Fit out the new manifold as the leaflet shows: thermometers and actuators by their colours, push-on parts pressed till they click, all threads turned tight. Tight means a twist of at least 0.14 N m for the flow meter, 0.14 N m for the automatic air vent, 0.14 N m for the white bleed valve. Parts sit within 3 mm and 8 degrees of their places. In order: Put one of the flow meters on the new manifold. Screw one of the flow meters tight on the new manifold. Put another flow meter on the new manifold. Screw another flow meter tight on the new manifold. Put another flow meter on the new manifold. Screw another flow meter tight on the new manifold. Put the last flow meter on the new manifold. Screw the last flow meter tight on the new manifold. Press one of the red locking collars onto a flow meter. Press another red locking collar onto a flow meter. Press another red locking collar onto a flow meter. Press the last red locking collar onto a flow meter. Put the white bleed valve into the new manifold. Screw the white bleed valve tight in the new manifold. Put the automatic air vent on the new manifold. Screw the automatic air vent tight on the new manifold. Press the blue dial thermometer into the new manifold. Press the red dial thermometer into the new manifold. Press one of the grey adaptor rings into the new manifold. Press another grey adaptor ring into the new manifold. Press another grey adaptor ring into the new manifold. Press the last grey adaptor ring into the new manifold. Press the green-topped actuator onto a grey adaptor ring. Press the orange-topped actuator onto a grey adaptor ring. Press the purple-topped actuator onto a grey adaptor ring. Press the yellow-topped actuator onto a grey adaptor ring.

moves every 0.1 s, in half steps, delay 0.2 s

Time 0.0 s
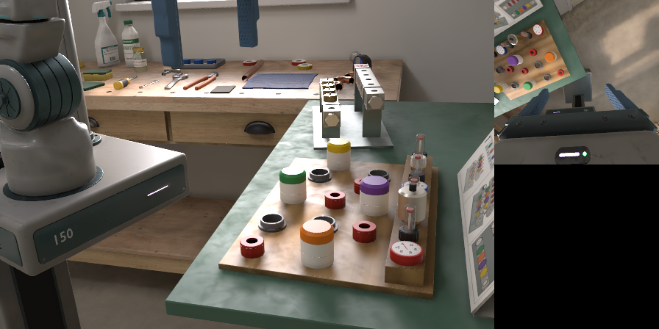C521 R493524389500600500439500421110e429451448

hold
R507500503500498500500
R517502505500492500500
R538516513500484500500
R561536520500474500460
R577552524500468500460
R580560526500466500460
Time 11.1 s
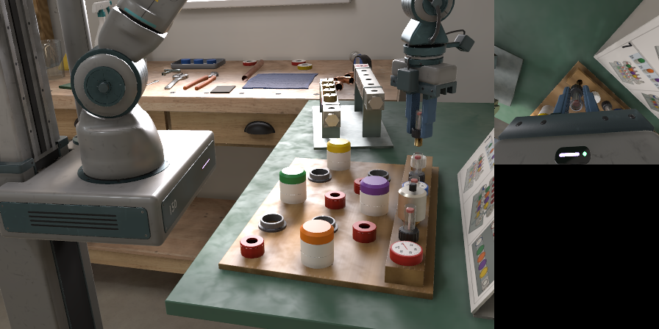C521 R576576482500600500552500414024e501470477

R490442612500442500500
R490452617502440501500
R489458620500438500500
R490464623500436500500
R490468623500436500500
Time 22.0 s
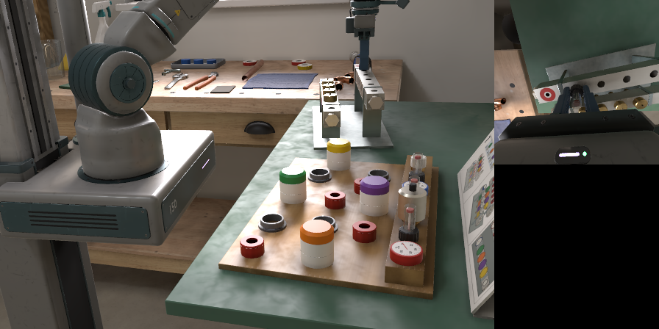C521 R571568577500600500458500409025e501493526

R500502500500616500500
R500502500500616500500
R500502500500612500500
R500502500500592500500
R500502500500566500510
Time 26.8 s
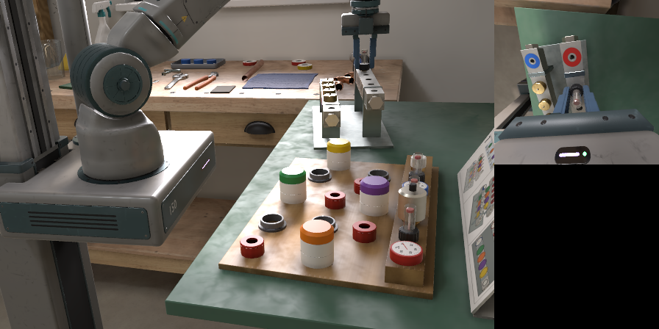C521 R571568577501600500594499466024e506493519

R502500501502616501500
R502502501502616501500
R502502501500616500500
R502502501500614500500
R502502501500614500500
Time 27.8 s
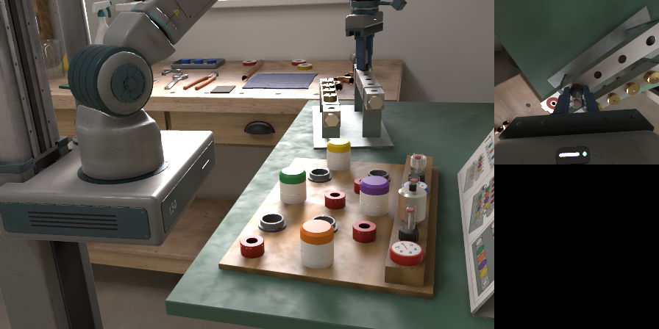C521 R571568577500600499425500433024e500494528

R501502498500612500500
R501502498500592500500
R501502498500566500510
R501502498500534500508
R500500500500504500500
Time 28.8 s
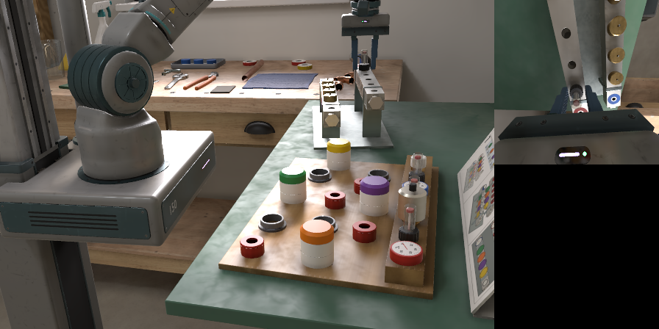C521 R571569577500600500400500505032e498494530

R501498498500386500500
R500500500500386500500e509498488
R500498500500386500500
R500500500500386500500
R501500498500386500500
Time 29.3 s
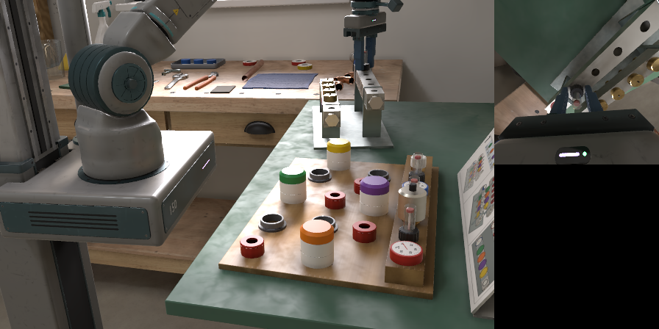C521 R571569577501600500442500418032e501493526

R501500498500386500500
R500498500500386500500
R500500500500386500500
R500500500500386500500
R498500499500386500500
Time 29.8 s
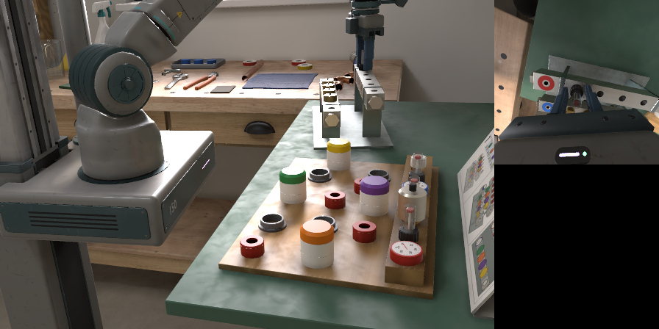C521 R571569577500600500540500408032e505493522

R498500499501386498500
R501500498501386498500
R500498500500384500500
R500500500498386499500
R500500500498390499500
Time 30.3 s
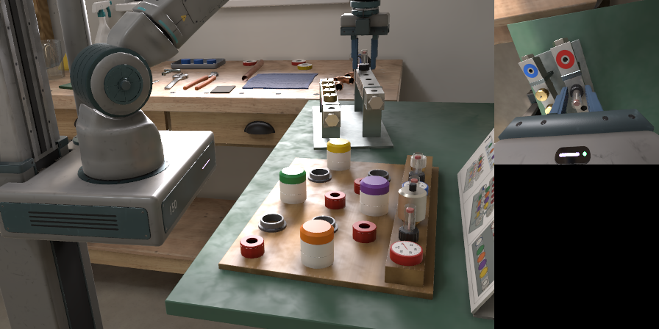C521 R571569577500600500599500487032e508493517

R498498499500408500500
R501498498500432500500
R500500500500464500500
hold
R500500500500498500500
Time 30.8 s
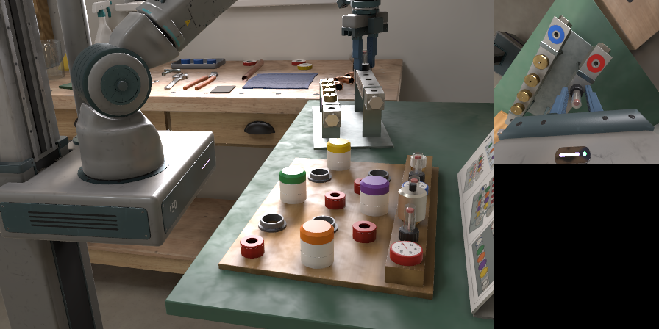C521 R571569577500600499579500562032e511494515

R501500498500500500489
hold
hold
hold
hold
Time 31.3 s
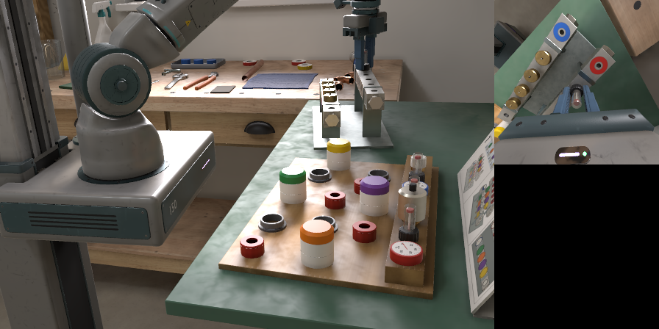C521 R571569577500600499577500564025e511495515

R500500500500500500496
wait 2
R500500500500524500500
R500500500500550500500
R500500500500580500500
R500500500500600500500
R500500500500612500500
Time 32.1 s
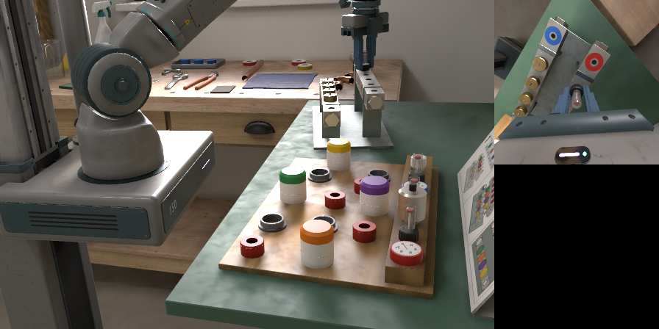C521 R571569577500600499593500536025e510494516

R500500500500616500500
R500500500500616500500
R500500500500616500500
R500500500500616500500
R500500500500616500500
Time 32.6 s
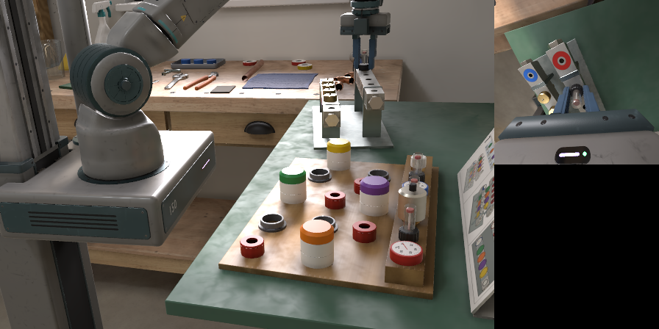C521 R571569577500600500579500439025e506493520

R500500500500614500500
R500500500500614500500
R500502500500616500500
R500502500500616500500
R500502500500616500500
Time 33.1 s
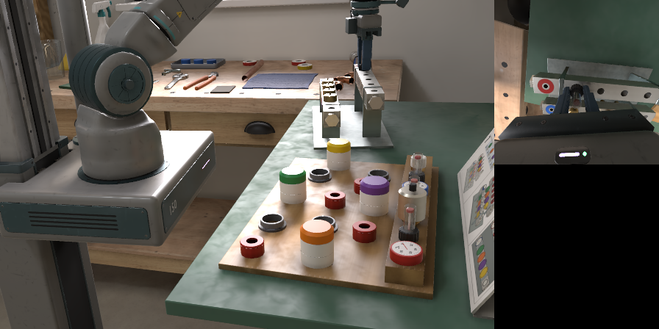C521 R571569577500600500488500401025e503493524

R500502500500614500500
R500502500500614500500
R500502500500616500500
R500502500500616500500
R500502500500612500500
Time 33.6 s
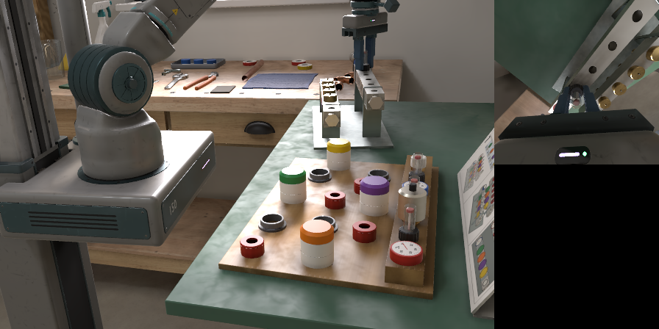C521 R571569577500600500409500460025e499494529

R500502500500592500500
R500502500500566500510
R500502500500534500508
R500502500500504500500
R500500500500474500500e499500502
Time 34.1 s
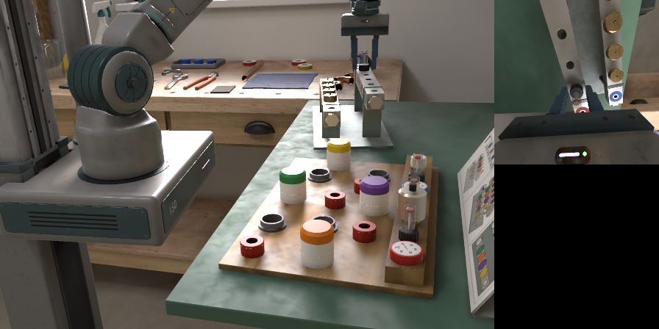C521 R571569577500600500404500529033e497495532

R501498498500450500500
R500498500500420500500
R501498498500398500500
R501500498500388500500
R498500499500386500500
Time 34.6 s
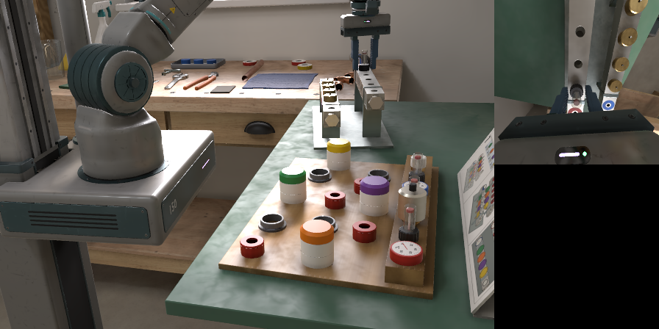C521 R571569577500600500403500476033e499494530

R498498499500386500500
R500498500500386500500
R501500498500386500500
R500500500500386500500
R500498500500386500500
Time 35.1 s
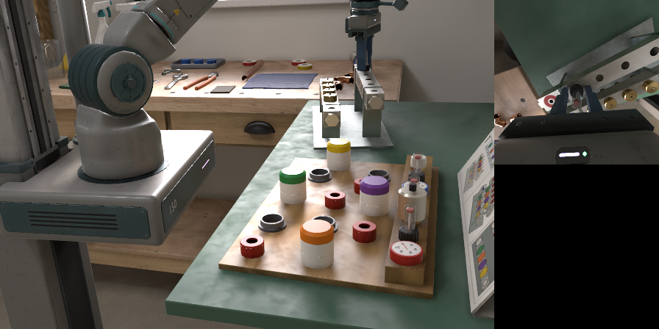C521 R571569577500600499470500405033e502493525

R500498500500386500500
R500500500500386500500
R501500498500386500500
R501500498500386500500
R500500500500386500500
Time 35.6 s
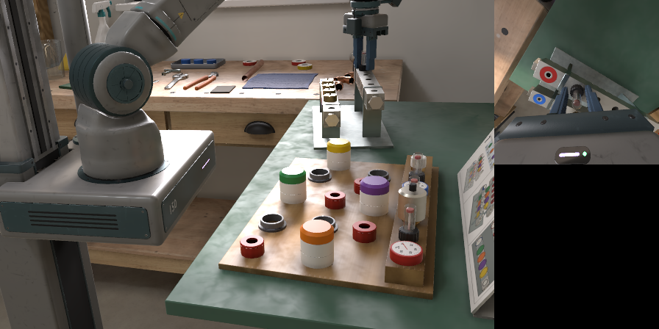C521 R571569577500600500566499425033e505493521

R500500500500386500500
R498500499500386500500
R499500497500386500500
R501498498500388500500
R500498500500408500500
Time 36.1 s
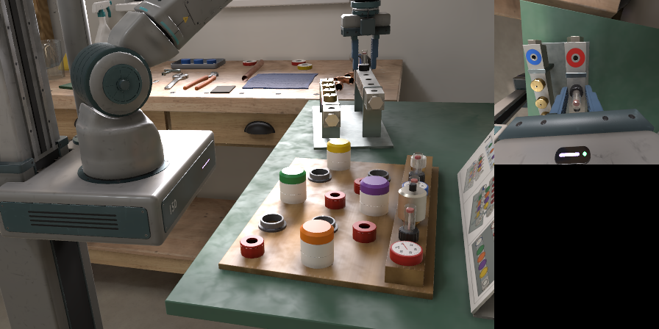C521 R571569577500600500599500517033e509494516

R500500500500434500500
R500500500501464498500
R500500500501486498500
R501500498500498500500
R498500499500500500488
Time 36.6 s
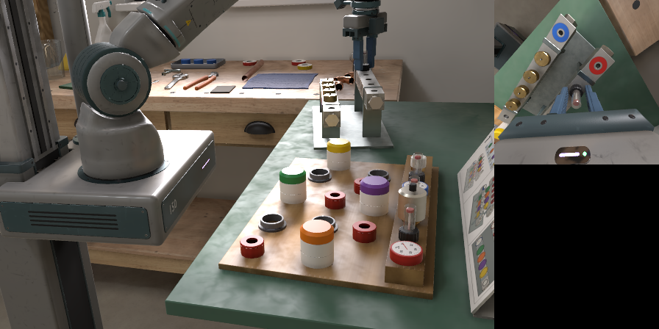C521 R571569577501600500577499564033e511494514

R500500500
hold
hold
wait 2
R500498500500524500500
R500498500500550500500
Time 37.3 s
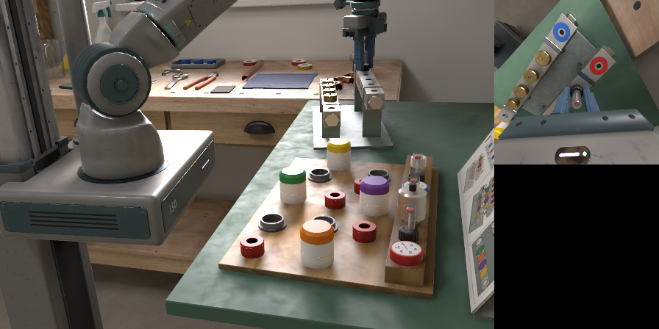C521 R571569577501600500577500564025e511494514

R500500500500580500500
R500500500500602500500
R500500500500614500500
R500500500500616500500
R500500500502614501500
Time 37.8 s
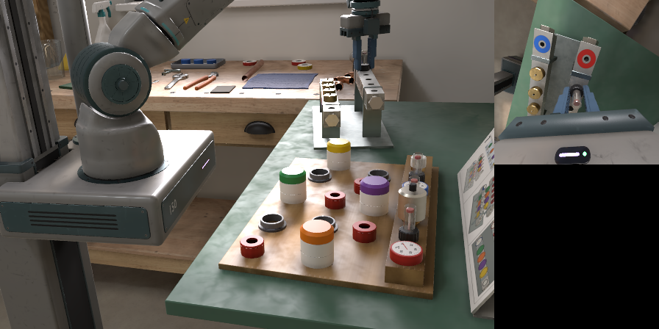C521 R571569577501600500600499506025e508493517

R500500500502614501500
R500500500502616501500
R500500500500616500500
R500500500500616500500
R500500500502616501500
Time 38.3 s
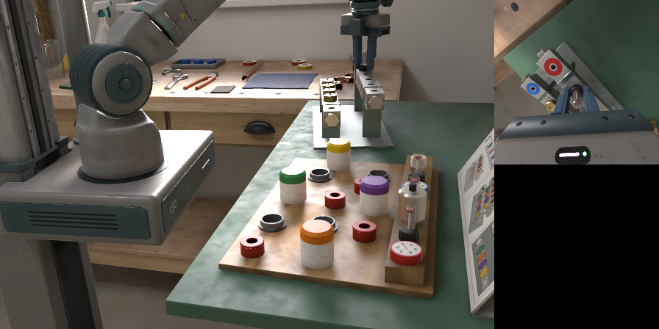C521 R571569577501600500557499418025e505492522

R500500500502614501500
R500500500502614501500
R500500500500616500500
R500500500500616500500
R500500500500616500500
